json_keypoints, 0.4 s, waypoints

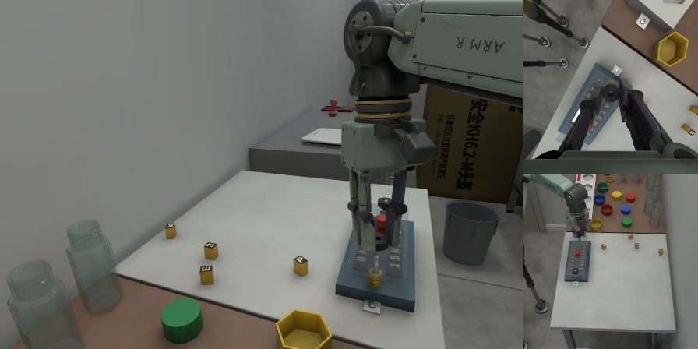R 452 210 99, -8 7 -99, 65 76 0, 26. Base. Camera 319 585 332, 62 -70 -36, -76 -65 -5
{"arm": {"points": [460.9, 201.4, 218.0, 436.6, 192.6, 98.6, 466.6, 227.6, 98.8]}, "base": [0.0, 0.0, 0.000]}

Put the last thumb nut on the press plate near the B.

{"arm": {"points": [459.1, 201.9, 213.0, 435.5, 194.2, 93.6, 463.2, 226.6, 93.7]}, "base": [0.3, -0.6, 0.001]}
